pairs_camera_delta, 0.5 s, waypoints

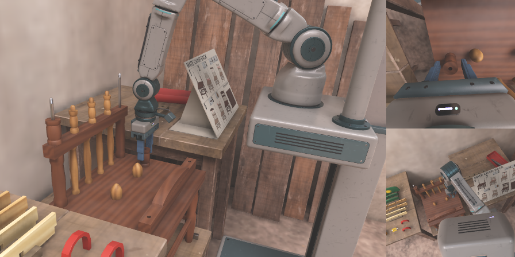R -160 81 1066, -8 92 38, -30 34 -89, 52. Base. Camera 1255, 8 -92 -38

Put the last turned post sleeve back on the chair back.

position x=+1 y=-7 z=-3 grip=-31 | base forward=+0 left=+0 turn_left=+0.0
